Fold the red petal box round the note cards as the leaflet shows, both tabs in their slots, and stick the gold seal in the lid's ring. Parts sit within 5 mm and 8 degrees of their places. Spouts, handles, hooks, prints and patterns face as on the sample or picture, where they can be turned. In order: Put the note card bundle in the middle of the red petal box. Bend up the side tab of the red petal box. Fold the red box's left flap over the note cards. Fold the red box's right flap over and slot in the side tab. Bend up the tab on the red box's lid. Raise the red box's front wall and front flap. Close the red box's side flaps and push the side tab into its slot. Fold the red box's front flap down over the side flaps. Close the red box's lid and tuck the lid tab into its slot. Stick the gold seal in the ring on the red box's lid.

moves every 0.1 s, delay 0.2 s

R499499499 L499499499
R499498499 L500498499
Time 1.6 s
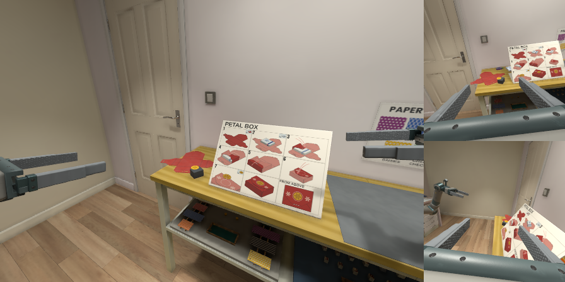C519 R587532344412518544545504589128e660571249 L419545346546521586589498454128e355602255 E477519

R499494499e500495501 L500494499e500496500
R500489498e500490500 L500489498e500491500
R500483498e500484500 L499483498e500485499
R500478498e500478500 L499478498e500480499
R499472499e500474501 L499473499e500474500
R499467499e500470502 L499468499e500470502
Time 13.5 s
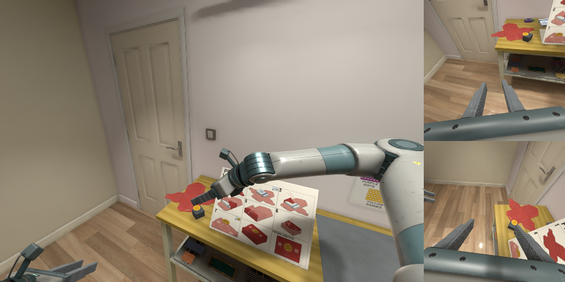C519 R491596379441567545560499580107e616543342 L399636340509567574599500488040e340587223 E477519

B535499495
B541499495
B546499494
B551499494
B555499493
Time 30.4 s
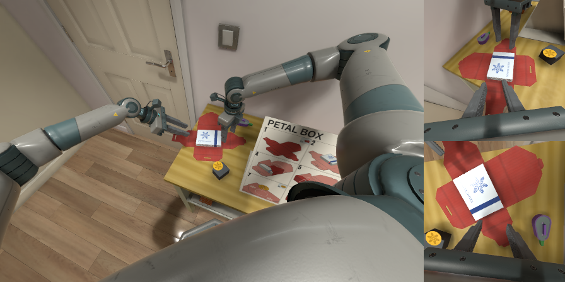C556 R521656366499600500565500576054e599556357 L472650370569571517523500403040e376585290 E478555

R524501497500524500500e518500490 L566501494
R523501498500524500491 L570501494500501498500
R523501498500524500500 L571501494500501499500
R523502497500524500490 L570501494501501498500
R523502497500524500500 L571501493501502499500
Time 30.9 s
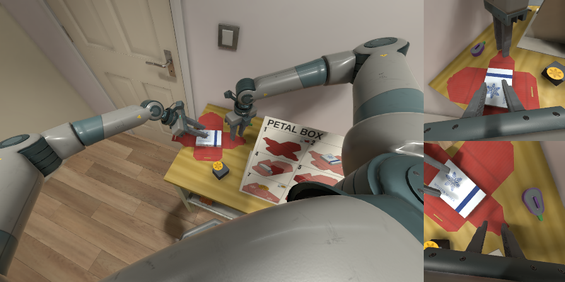C556 R530657365499600500587500550036e608557353 L495651368570570516522500402040e387587298 E478555

R523501497500524500491 L569503493e549504521
R523501497500524500500 L561506494501501499500e546506517
R523502497500524499492 L548513495e539509511
R522503497500523499500 L529520497e528515503
R519505498500521500492 L513526498e519518498
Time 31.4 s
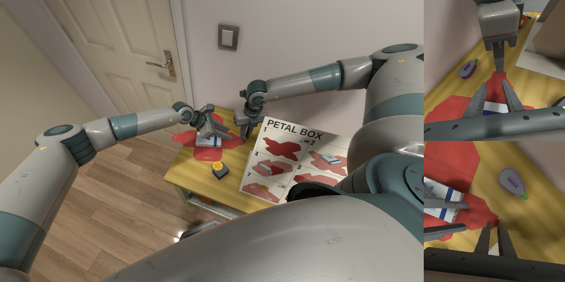C556 R540658364499600500599501517008e616558347 L523653366571569515520500402040e405588307 E478555

R513511498500514500500 L503525498
R506517499500508500500 L500520498
R502518498 L500512499
R499514499
R499508499
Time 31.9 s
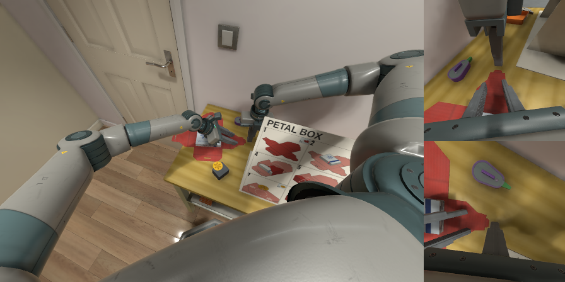C556 R546663364500600500600500494000e621559343 L529663366572568515520500402040e413595308 E478555

hold
R500503500
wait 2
R497502501
R494502502 L499506498
R492502502
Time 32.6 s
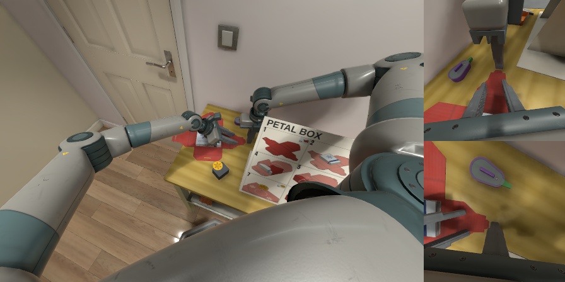C556 R546665364500600500600500494000e620561344 L529663367572567515520500402040e414596308 E478555

R490502502
R491501502501499502500
R493501501501499504500
R495499501501500508500
R495498501501500513500 L498506498
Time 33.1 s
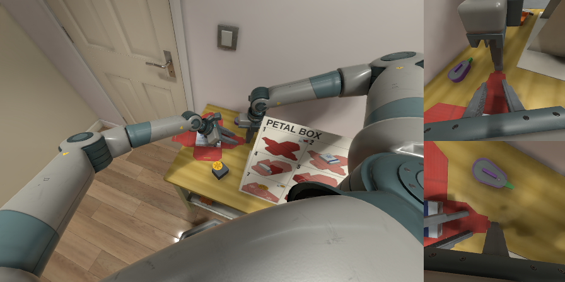C556 R545665365500600500600500494000e618561346 L529663367572567515520500402040e413596308 E478555

R495497501501500512500
R494495501
R492495501501500501500
R491494500500500496500
R490496500500500493500
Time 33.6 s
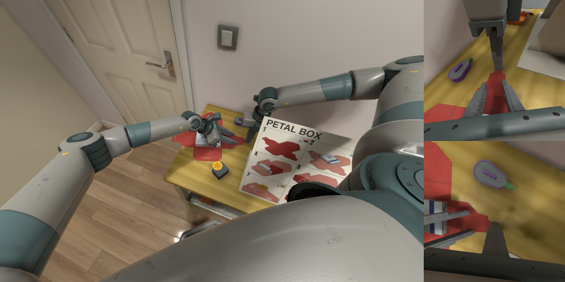C556 R544665365489599501599511494000e624561341 L528663367572567515520500402040e413596308 E478555

R490499500500499492500e477499519
R490502500500499494500
R492503500500500495500
R495501500
R497499500
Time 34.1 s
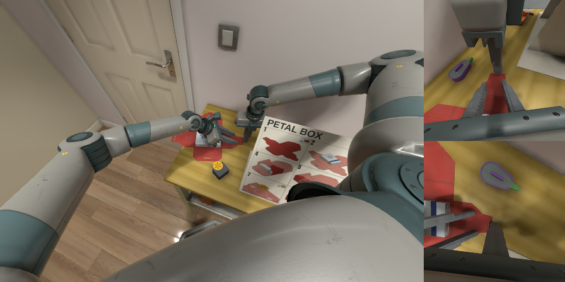C556 R541664365498600500600502494000e618561346 L529662367572567515520500402040e413596307 E478555

R499492499500500500500
R500486499
R500486499
hold
hold
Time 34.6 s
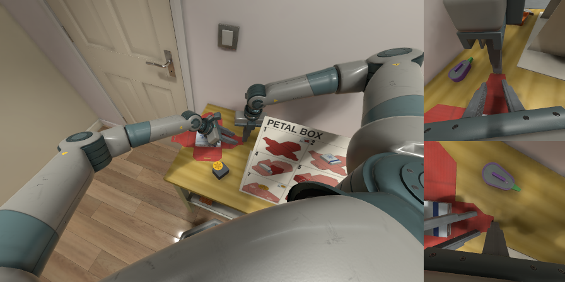C556 R540661365500600500600500494000e616560347 L529662366572567515520500402040e413596307 E478555

hold
hold
hold
hold
hold
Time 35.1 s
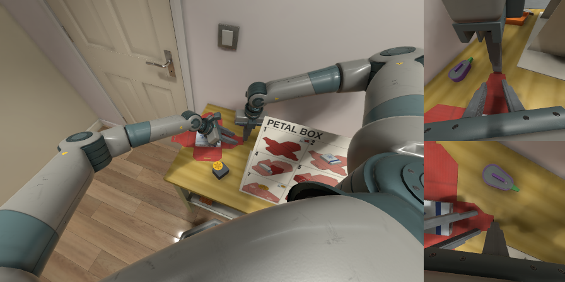C556 R540660365500600500600500494000e617559347 L529662366572567515520500402040e413596307 E478555

L498498498
L497491498
L492485498498498502500
R498498499 L486480499497494503500
R492498500502500500500 L474478499494489505500
R484498502505499500512 L464477500493485507500
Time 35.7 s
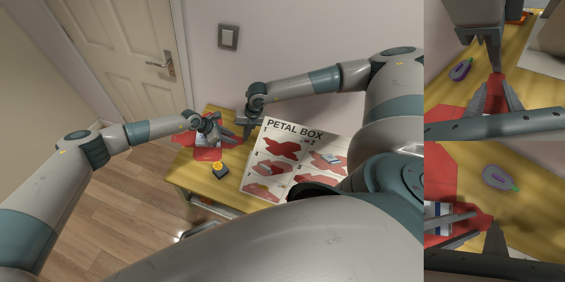C556 R540660365500600500600500494000e617559346 L528661366572568515521500402040e412594308 E478555

R472499505509499499500 L457481501492483509500
R464500507511499499524 L453488501492482511500
R467505507510499499500 L451495500492481512500
R478510504507499500504e477508512 L450499500492481512500e483474500
R489513501 L450500500492481512500
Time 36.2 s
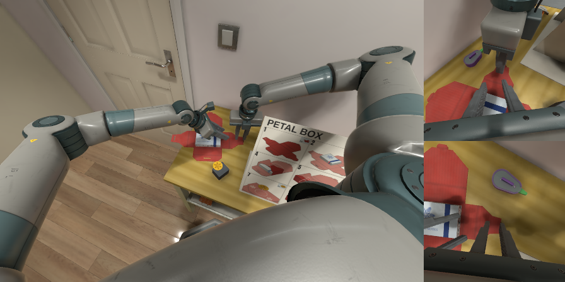C556 R533660366500600508600500495037e611561350 L514653366561577521540494408040e402581309 E478555

R496513499 L451500501492481512500
R499509499501500500500 L451501501492481513500
L450501501493481513500
L450501501493481513500
L450502501492481512500
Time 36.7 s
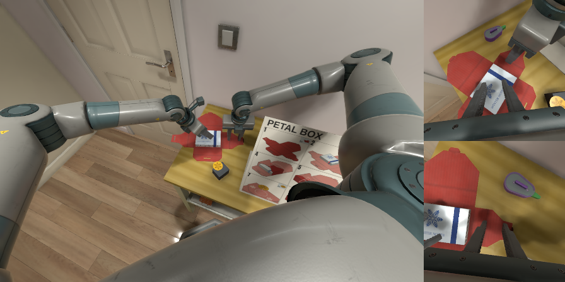C556 R528664368500599514600500496041e605563354 L494653367540588526564493424040e396571309 E478555

L451502501492480511500e496484501
L453503501491480510497
L455504502490480508500
L459505502489480506490
L460506502489479505500
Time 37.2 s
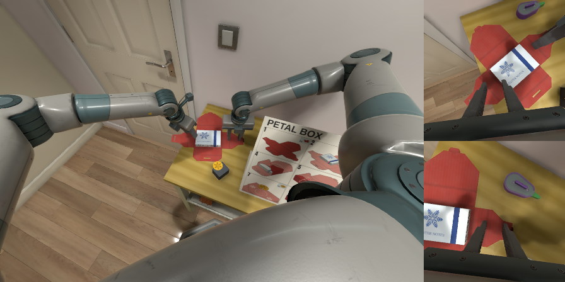C556 R528664368501599514600500496041e605564354 L474654368518596524583498445037e393565309 E478555

L461506501490479504491
L461506501490479504500
L462507501490479503492
L464507502489480503500
L467509502490482503490
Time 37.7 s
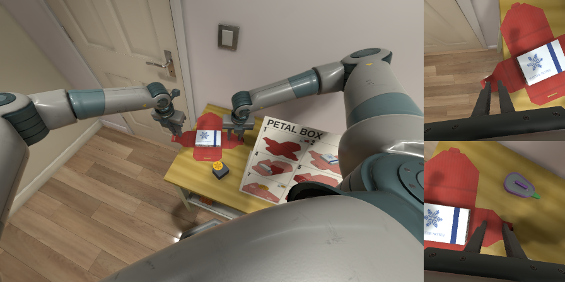C556 R528664368501599514600500496041e605563354 L457657369505599512596498472018e392564308 E478555

L477513501493487503500
L487518500
L495518500499497501500
L498514500
L499508499
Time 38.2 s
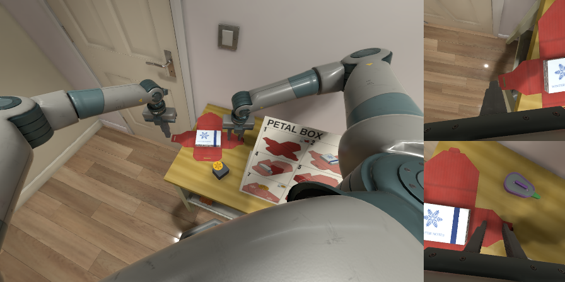C556 R528664368501599514600500496041e605563354 L446661370500600500600500495000e393567308 E478555

L500504499
hold
hold
hold
R500505500 L503499499
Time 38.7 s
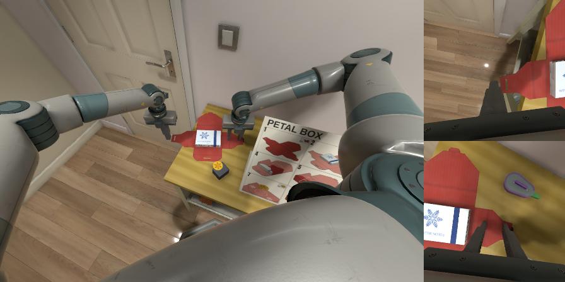C556 R528664368501599514600500496041e605563354 L445665370500600500600500496000e394569308 E478555

R500506500 L506499499
R500507500 L507498499
L506498499500500499500
L504498499500500494500
L504497499499500488500
L504494499499500487500
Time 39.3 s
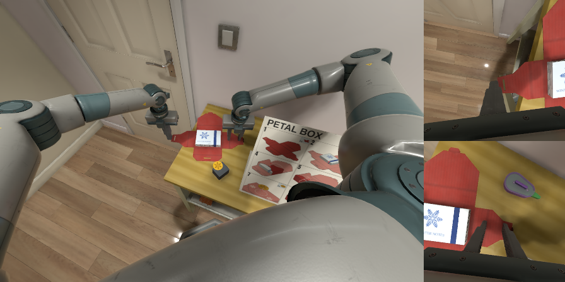C556 R528664368501599514600500496041e605564354 L447665370500600500600500496000e395569309 E478555

L504490499500500489500
L505485499
L507479499
L511474499500500501500
L515472499500500505500
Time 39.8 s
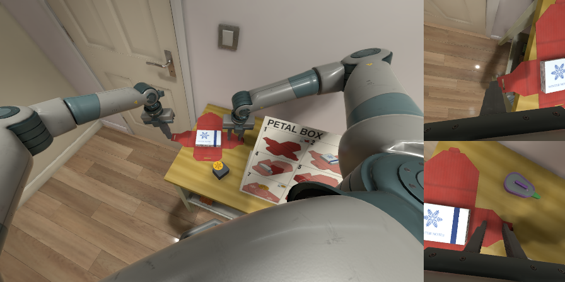C556 R528664368501599514600500496041e605564354 L447663370513599500599487496000e389570306 E478555

L519472499500500507500
L520474499500500508500
L511479499500500508500e515479510
L497487500500500507500e509485506
L481504501e498497499
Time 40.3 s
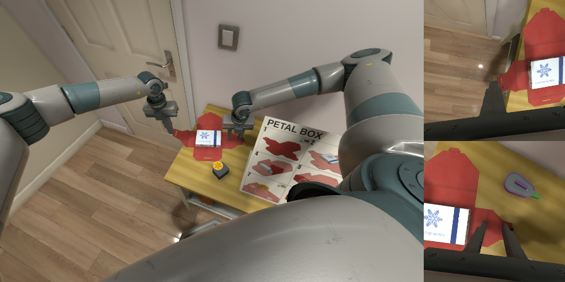C556 R528664368501599514600500496041e605564354 L452652370506600500600494496000e393563309 E478555

L472522502e492512494
L474540502e494523494
L484547502
L495536501
L503518501
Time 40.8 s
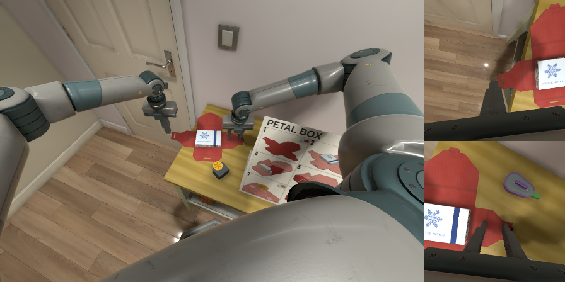C556 R528664368501599514600500496041e605564354 L447655370500600500600500496000e393562310 E478555

L507498500
L510484499501500500500
L513475499504500498500
L517471499507500495500
L524472499512500492500
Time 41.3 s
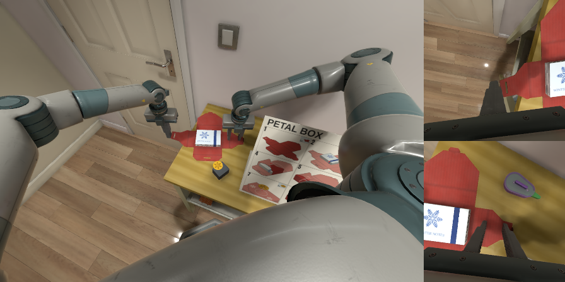C556 R528664368501599514600500496041e605563354 L447662371500600500600500496000e395566310 E478555

L532474498516499489500
L538479497518498487500
L540485496519498486518
L533490497520497486500
L527494497520496485532
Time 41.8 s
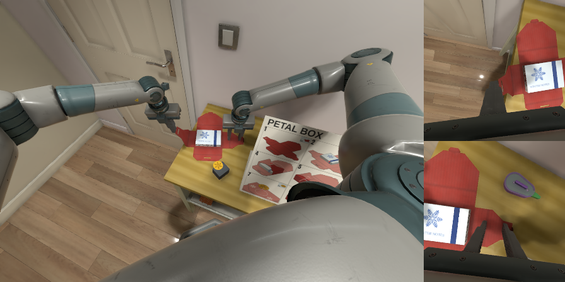C556 R528664368501599514600500496041e605563354 L457650371510598517599491496000e388561307 E478555

L523501497520495485500
L522507497520495485523
L520513497518495487500
L519516498516495488509
L517517498513496491500
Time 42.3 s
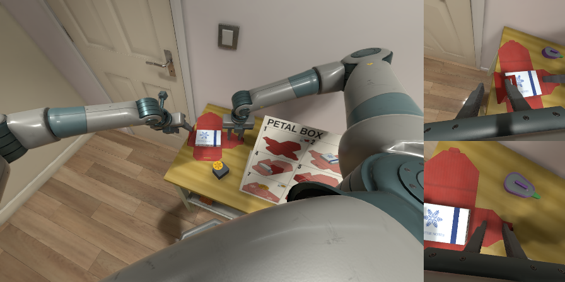C556 R528664368501599514600500496041e605563354 L469649370526586544596472496064e379571299 E478555

L515516498509496494500e505538486
L515512498
L515509499502499501494
L517504499501500504500
L517500499501501506474
